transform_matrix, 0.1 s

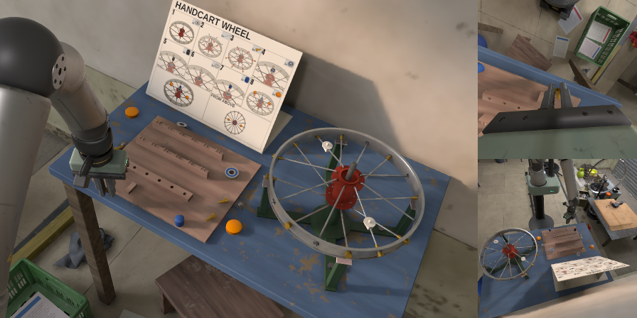R 504 180 35, 3 -2 -100, -45 89 -3, 11. Camera 37 -334 916, 61 26 -75, 48 -87 9
matrix: -0.894 -0.447 0.028 0.504 -0.448 0.894 -0.024 0.180 -0.014 -0.034 -0.999 0.035; gripper: 0.011

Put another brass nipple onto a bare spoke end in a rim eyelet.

matrix: -0.959 -0.274 0.073 0.512 -0.278 0.958 -0.065 0.137 -0.052 -0.083 -0.995 0.055; gripper: 0.000
